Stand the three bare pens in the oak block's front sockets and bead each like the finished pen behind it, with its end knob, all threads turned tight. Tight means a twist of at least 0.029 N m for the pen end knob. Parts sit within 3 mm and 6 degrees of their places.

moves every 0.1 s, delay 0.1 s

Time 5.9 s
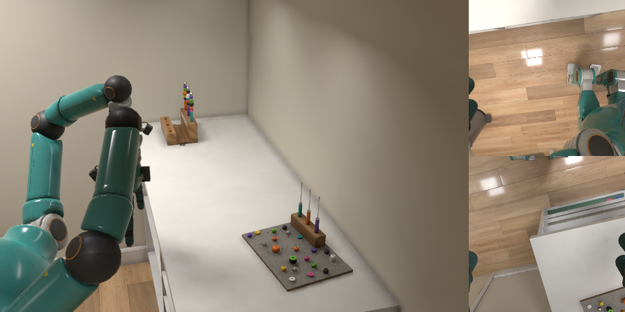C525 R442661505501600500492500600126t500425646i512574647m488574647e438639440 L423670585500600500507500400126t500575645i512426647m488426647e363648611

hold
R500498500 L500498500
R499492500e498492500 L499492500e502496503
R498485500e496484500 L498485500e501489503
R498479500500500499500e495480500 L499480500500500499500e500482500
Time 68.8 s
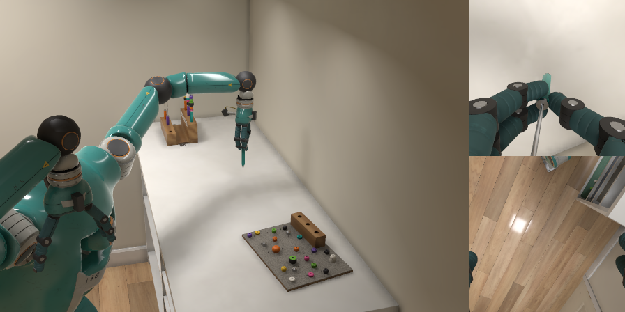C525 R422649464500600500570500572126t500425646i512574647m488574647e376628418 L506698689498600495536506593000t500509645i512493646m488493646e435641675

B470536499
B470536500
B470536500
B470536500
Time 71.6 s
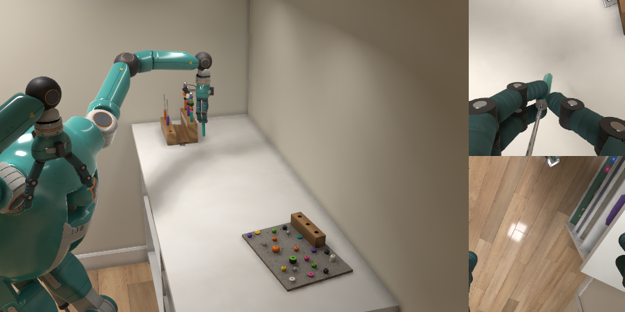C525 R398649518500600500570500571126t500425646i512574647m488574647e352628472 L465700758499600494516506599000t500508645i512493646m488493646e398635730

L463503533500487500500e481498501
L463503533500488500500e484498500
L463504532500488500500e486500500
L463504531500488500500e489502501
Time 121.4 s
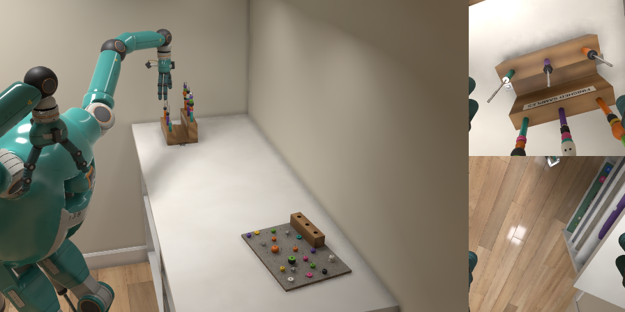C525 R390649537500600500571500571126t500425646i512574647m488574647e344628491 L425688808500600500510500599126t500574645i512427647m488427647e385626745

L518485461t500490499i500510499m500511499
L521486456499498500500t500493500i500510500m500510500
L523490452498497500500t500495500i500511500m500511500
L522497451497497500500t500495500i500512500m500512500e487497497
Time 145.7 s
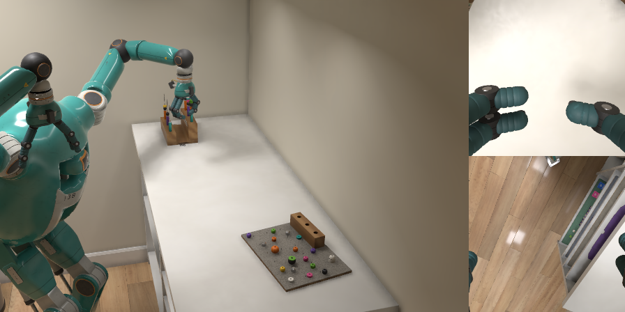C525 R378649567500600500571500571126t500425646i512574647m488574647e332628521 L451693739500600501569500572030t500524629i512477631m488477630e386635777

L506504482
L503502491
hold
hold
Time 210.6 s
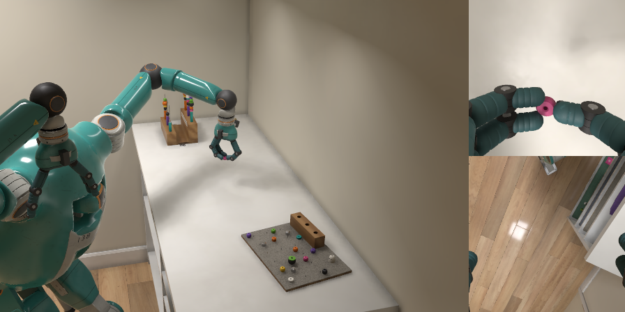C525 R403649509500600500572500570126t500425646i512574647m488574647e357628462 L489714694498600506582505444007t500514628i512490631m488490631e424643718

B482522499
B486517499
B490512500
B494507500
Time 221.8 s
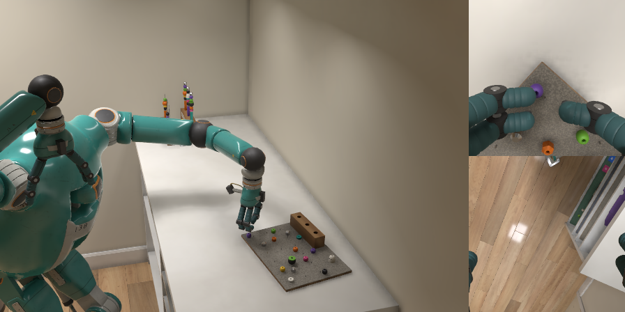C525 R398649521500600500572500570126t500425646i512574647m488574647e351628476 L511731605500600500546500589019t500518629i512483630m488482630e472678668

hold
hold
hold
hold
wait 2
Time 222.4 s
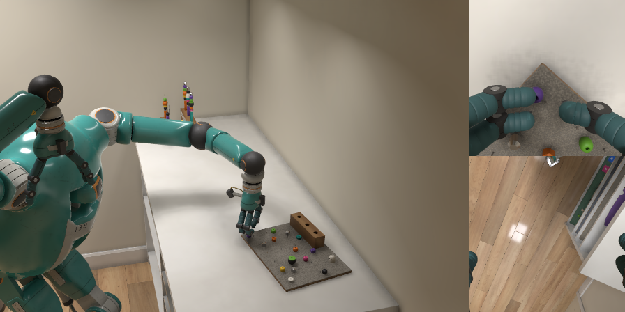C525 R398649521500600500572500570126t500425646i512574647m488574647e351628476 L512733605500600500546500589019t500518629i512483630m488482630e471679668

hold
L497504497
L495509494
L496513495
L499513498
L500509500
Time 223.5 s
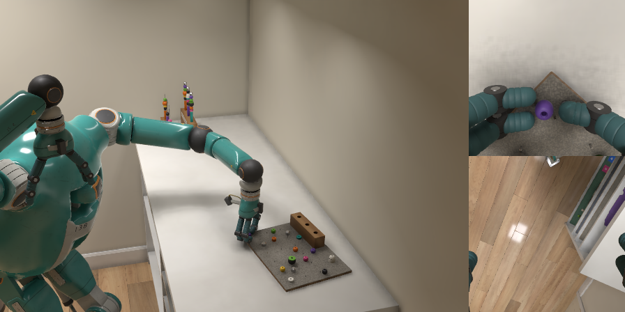C525 R398649521500600500572500570126t500425646i512574647m488574647e351628476 L510739603500600500546500589017t500518629i512484630m488483630e471682667

Lt500497500i500505500m500505500
Lt500497500i500505500m500505500
Lt500500501i500505500m500502500
Lt500502500i500505500m500499500
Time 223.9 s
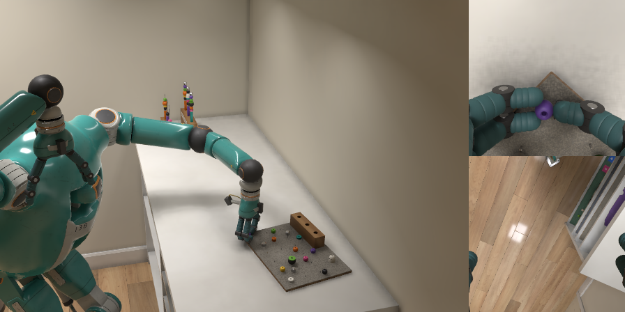C525 R398649521500600500572500570126t500425646i512574647m488574647e351628476 L510739603500600500546500589007t500513629i512489630m488488631e471682667

Li500505500
Lt500498499i500500499m500502499
Lt500496499i500500499m500503499
hold
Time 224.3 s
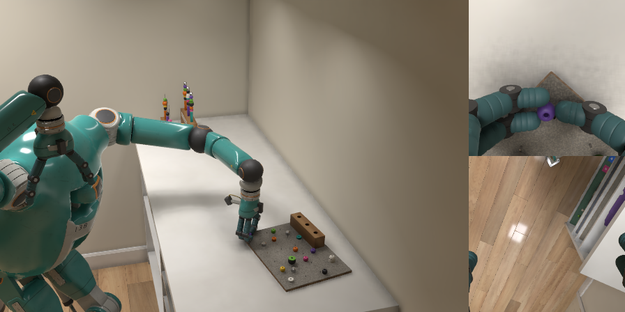C525 R398649521500600500572500570126t500425646i512574647m488574647e351628476 L510739603500600500546500589007t500515629i512494631m488488631e471682667

hold
L500491500m500503499
L500481501
L499469502
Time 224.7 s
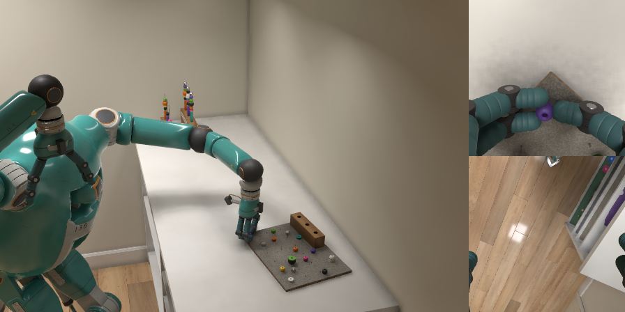C525 R398649521500600500572500570126t500425646i512574647m488574647e351628476 L510738603500600500546500589005t500513629i512493630m488488631e471682667

L498463506
L493468521
L488476536
L485484545i500501500m500504499
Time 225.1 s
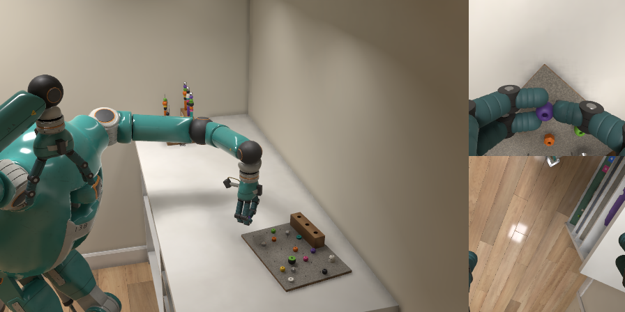C525 R398649521500600500572500570126t500425646i512574647m488574647e351628476 L509724607500600500546500589005t500513630i512493630m488489631e471675672

L483488548500499500500
L483491548t500497498i500502499m500504498
L483491547m500504498
L483491547
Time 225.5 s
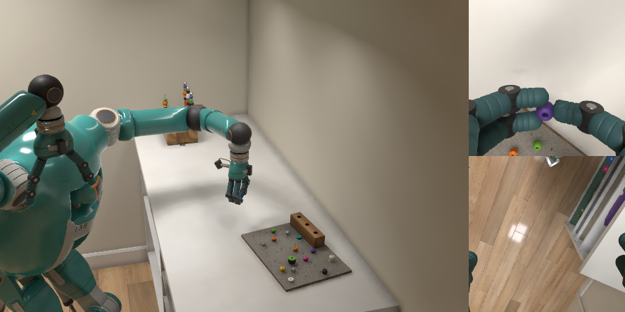C525 R398649521500600500572500570126t500425646i512574647m488574647e351628476 L501718628501600499545500589004t500513629i512493630m488489631e465671693

L484491547t500497499i500501500
L484490548t500498499e469478542
L483490548500499500500
L483491548
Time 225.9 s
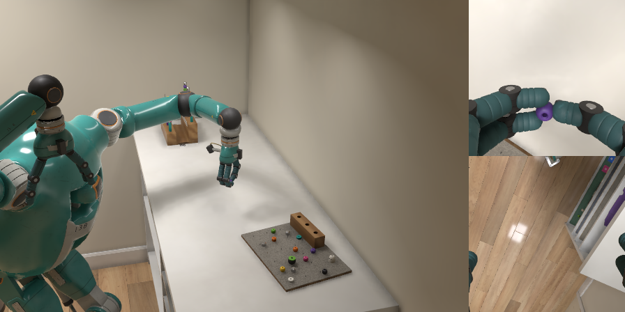C525 R398649521500600500572500570126t500425646i512574647m488574647e351628476 L494714649500600499545500589004t500513629i512494630m488489631e454664712

L483491548
L483490548
L483490547500500500500
L484490547
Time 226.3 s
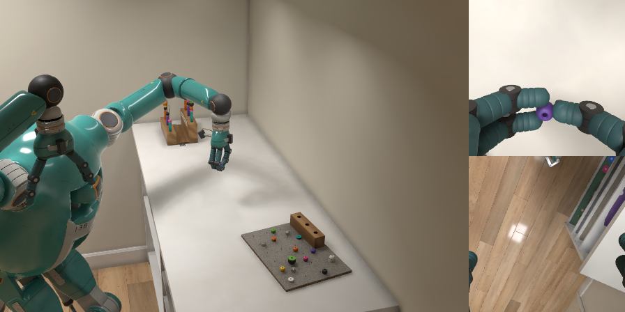C525 R398649521500600500572500570126t500425646i512574647m488574647e351628476 L486710670500600499544500590004t500513629i512494630m488489631e435651726

L484491547
L485491544
L486492538
L490494529e476486501
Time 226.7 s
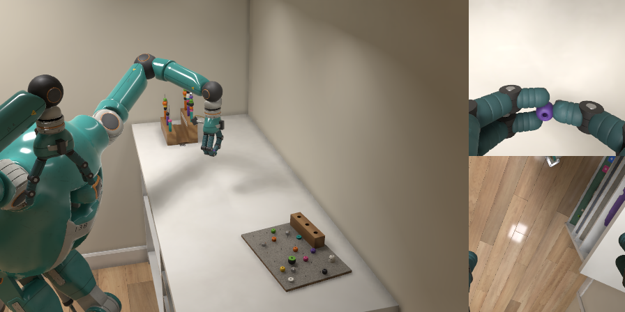C525 R398649521500600500572500570126t500425646i512574647m488574647e351628476 L478706690500600499544501590004t500513629i512494630m488489631e416636730

L493497520
L497498510
hold
hold
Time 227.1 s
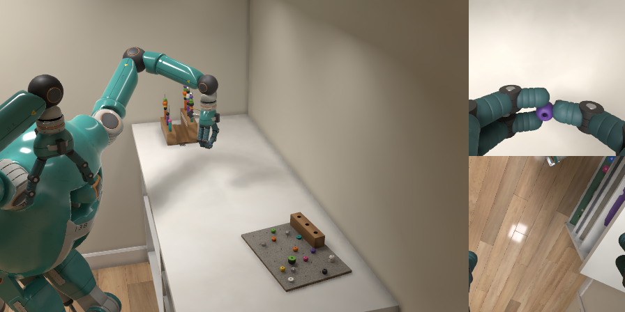C525 R398649521500600500572500570126t500425646i512574647m488574647e351628476 L475704699500600499544501590004t500513629i512494630m488489631e408631730

hold
hold
B499501500
B496505500
B490511500
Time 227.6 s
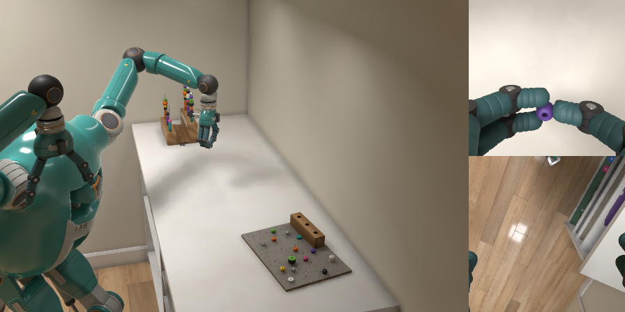C525 R398649521500600500572500570126t500425646i512574647m488574647e351628476 L475704699500600499544501590004t500513629i512494630m488489631e408631730

B483518500
B477524499
B473529499
B471532500
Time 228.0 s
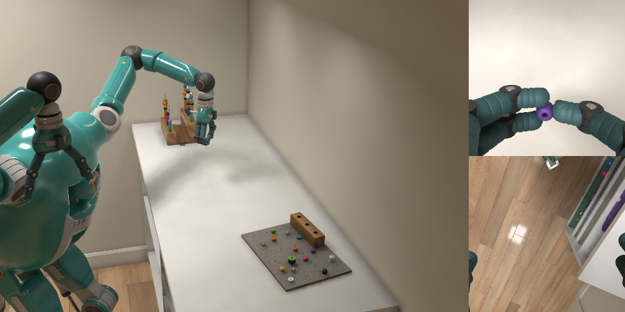C525 R394649530500600500572500570126t500425646i512574647m488574647e347628485 L471704708500600499544501590004t500513629i512494630m488489631e404631739

B470532500
B472531499
B475528499
B479522500
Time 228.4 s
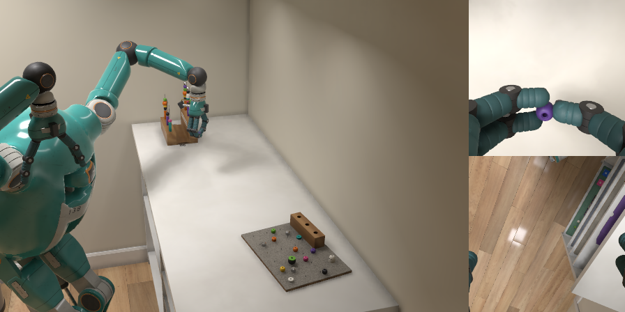C525 R386649547500600500572500569126t500425646i512574647m488574647e339628503 L463704725500600499544501590004t500513629i512494630m488489631e396631756

B485515500
Li500500501m500504497 B492508500
hold
hold
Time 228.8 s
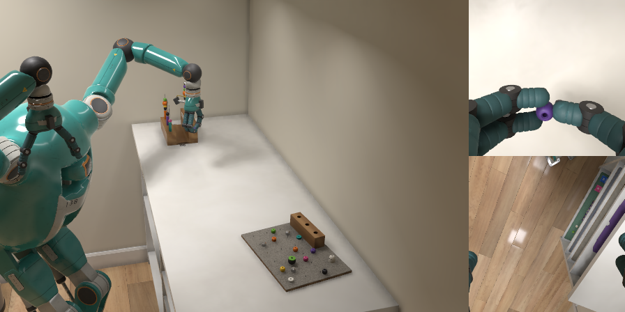C525 R381649557500600500572500569126t500425646i512574647m488574647e334628512 L459704735500600499544501590004t500513629i512494630m488489631e392631765

hold
hold
hold
hold
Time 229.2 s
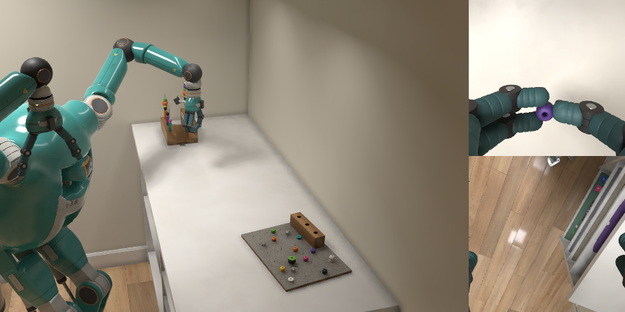C525 R381649556500600500572500569126t500425646i512574647m488574647e334628512 L459704734500600499544501590004t500513629i512494631m488489630e392631765

hold
L497495510
L493490522i500501499m500503499
L489484533
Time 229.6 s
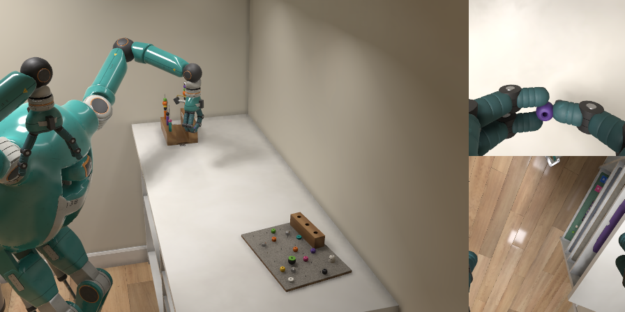C525 R381649556500600500572500569126t500425646i512574647m488574647e334628512 L459704736500600499544501590004t500513629i512494631m488489630e391630765

L487480541
L486478546500499500500
L485478548e476495499
L485478549
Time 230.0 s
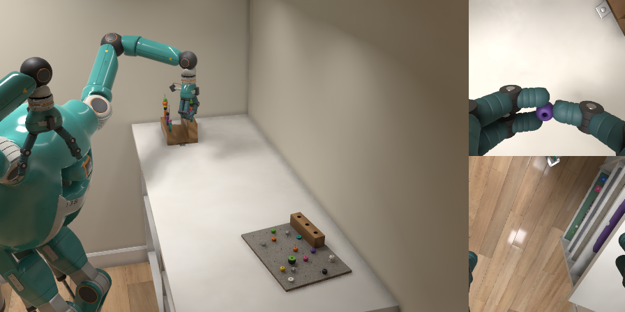C525 R381649556500600500572500569126t500425646i512574647m488574647e334628512 L453696753500600499543501590004t500513629i512494631m488489631e380625763

L484478549500499500500
L484478549
L485478549
L483482549
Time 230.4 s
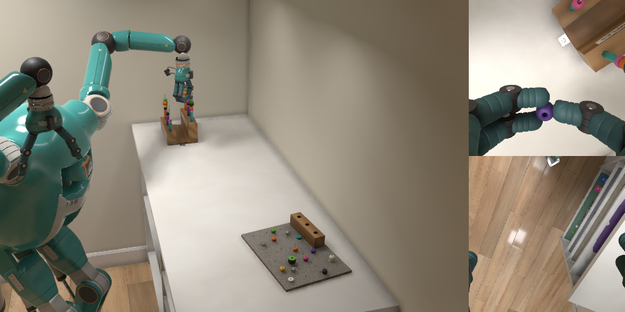C525 R381649556500600500572500569126t500425646i512574647m488574647e334628512 L446686774501600499542501591004t500513629i512494631m488489631e372624763

L481488549500499500500e497506504
L478498549m500504498
L476509548
L474517546501499500500
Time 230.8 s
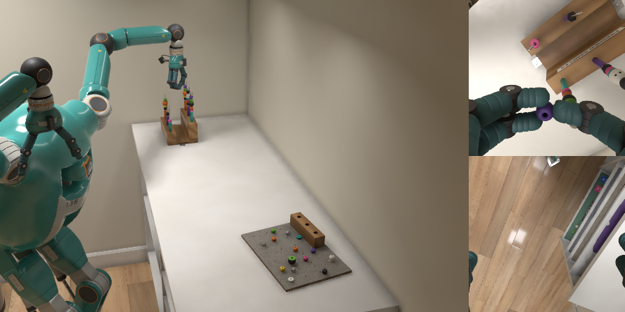C525 R381649556500600500572500569126t500425646i512574647m488574647e334628512 L438681796501600498542502591004t500513629i512494631m488489631e371626764

L474522543
L475522539t500497499
L478520535i500501499
L483516527
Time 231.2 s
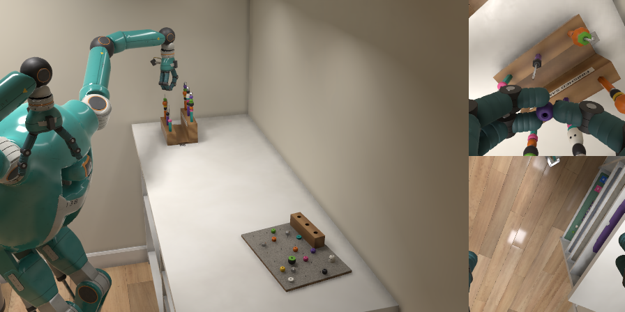C525 R381649556500600500572500569126t500425646i512574647m488574647e334628512 L426689815501600498541501591004t500513629i512494631m488489631e370630766

L489511517500499500500i500500499
L494505508t500498499
L498501503
hold
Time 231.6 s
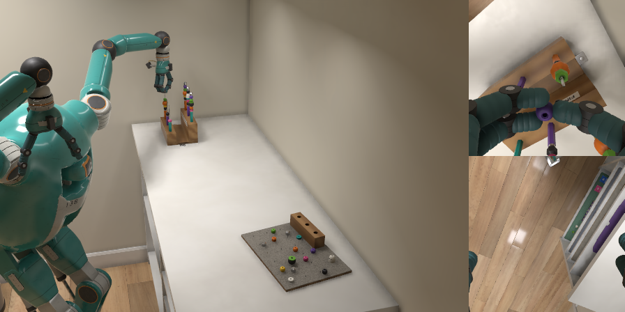C525 R381649556500600500572500569126t500425646i512574647m488574647e334628512 L421694823501600498540502592004t500513630i512494630m488489631e371633768

hold
hold
hold
L501500499
hold
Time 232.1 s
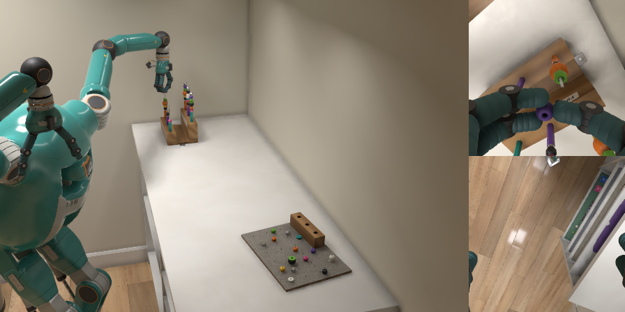C525 R381649556500600500572500569126t500425646i512574647m488574647e334628512 L421694823501600498540501592004t500513630i512494630m488489631e371633768

hold
hold
L498500505500500499500
L497501511501500498500
L497503512
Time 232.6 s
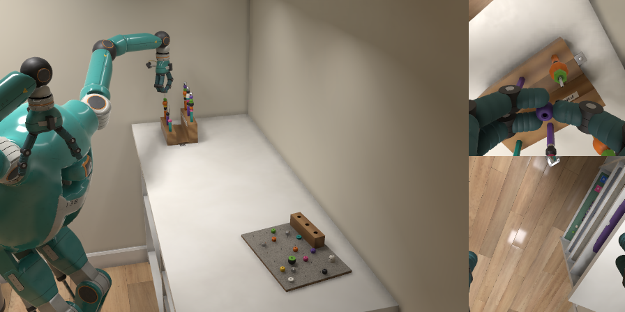C525 R381649556500600500572500569126t500425646i512574647m488574647e334628512 L421694824501600498540501592004t500513630i512494630m488489631e371634768

L498505509500500499500
L499506505
L499506502
L500506500e497504502
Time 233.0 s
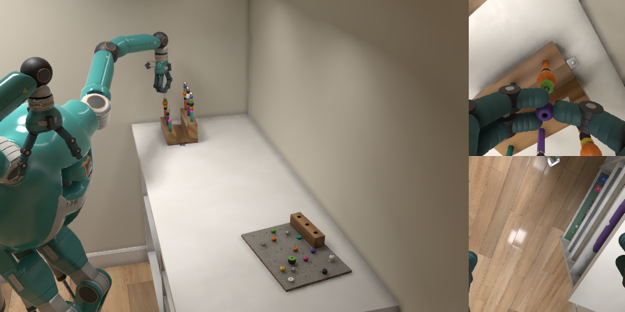C525 R381649556500600500572500569126t500425646i512574647m488574647e334628512 L420696828503600499540500592004t500513630i512494630m488489631e373636769

L500506500
L500506500
L500506500
hold
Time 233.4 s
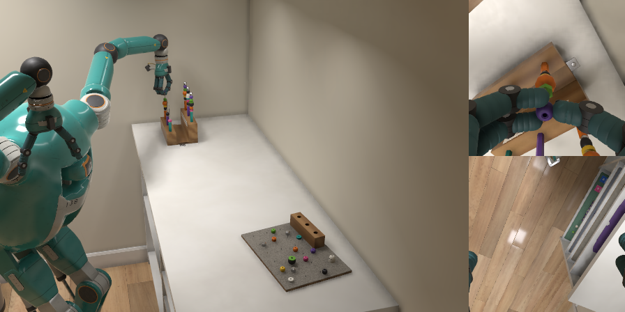C525 R381649556500600500572500569126t500425646i512574647m488574647e334628512 L420699828503600499540500592004t500513630i512494630m488489631e372637770

L500501500
hold
hold
L500506500
L500512500
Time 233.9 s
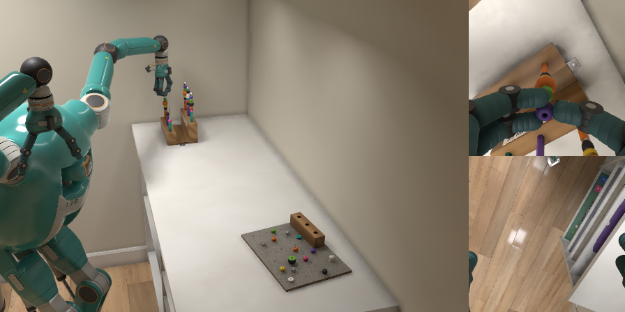C525 R381649556500600500572500569126t500425646i512574647m488574647e334628512 L420700828503600499540500592004t500513630i512494630m488489631e372637770

L500509500
L500503500
hold
L500500500
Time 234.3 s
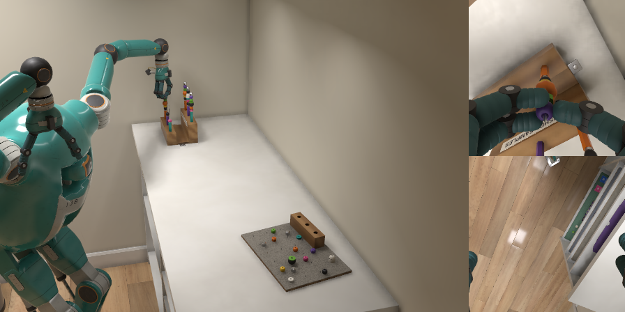C525 R381649556500600500572500569126t500425646i512574647m488574647e334628512 L420703828503600499540500592004t500513630i512494630m488489631e372638770

Li500500501m500503499
Lt500499499i500500501m500501499
Lt500501500i500499500m500499500
Lt500502500i500498499m500498500
Lt500504500i500496499m500497500
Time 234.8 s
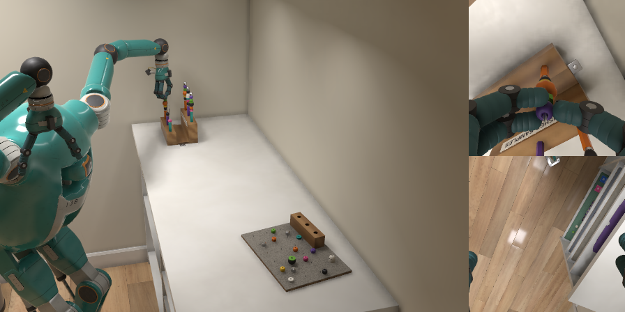C525 R381649556500600500572500569126t500425646i512574647m488574647e334628512 L420703828503600499540500592005t500513630i512493631m488488631e372638770

Lt500505500i500495500m500496500
Lt500503500i500490501m500495500
hold
Li500495501m500499500
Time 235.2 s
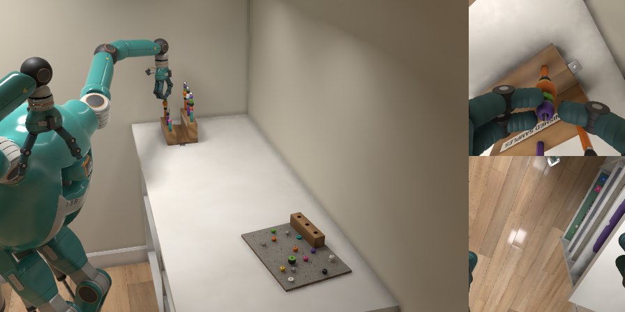C525 R381649556500600500572500569126t500425646i512574647m488574647e334628512 L420703828503600499540500592015t500518630i512488630m488484631e372638770

Li500499500
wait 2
L500498500
L500488500501500501500
L501478497501500502500i500501500
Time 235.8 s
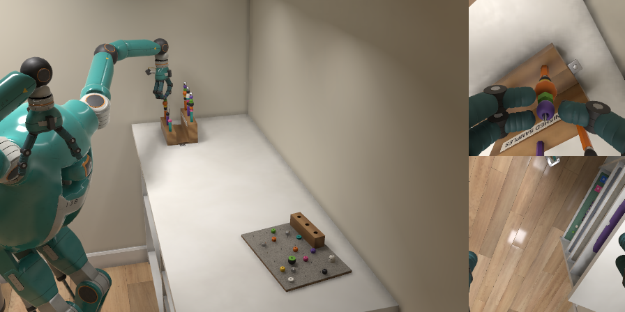C525 R381649556500600500572500569126t500425646i512574647m488574647e334628512 L420703828503600499540500592018t500518630i512483631m488483631e372638770

L507472486
L514470473500499502500
L520476462500498501500e493484491
L524483455500497500500e492487492
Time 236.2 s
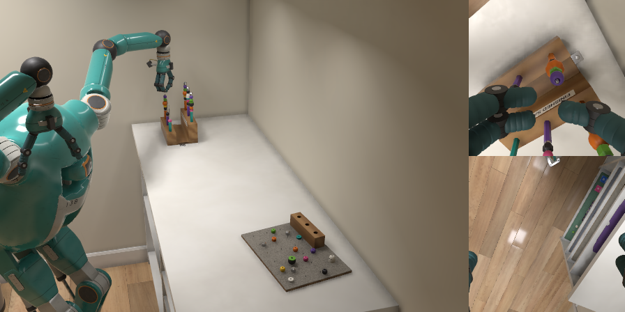C525 R381649556500600500572500569126t500425646i512574647m488574647e334628512 L423692822500600500539500592017t500518630i512484631m488483631e372632767

L526486453500497500500e495488493
L526486452500498500500e499489494
L526488452499498500500
L526489452499497500500
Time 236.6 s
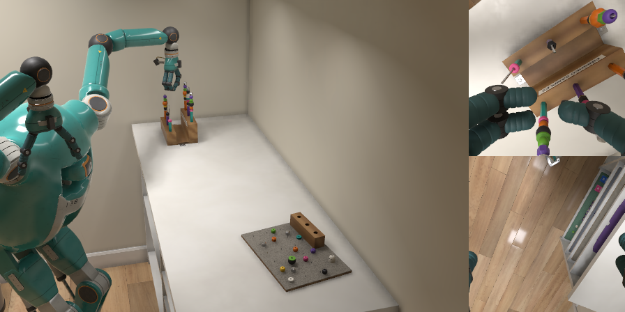C525 R381649556500600500572500569126t500425646i512574647m488574647e334628512 L434685802500600501536499593017t500518630i512484631m488483631e369626764

L526492451499497500500
L526497451499498500500
L527501451499498500500e515500500
L527504451500497500500e518503502
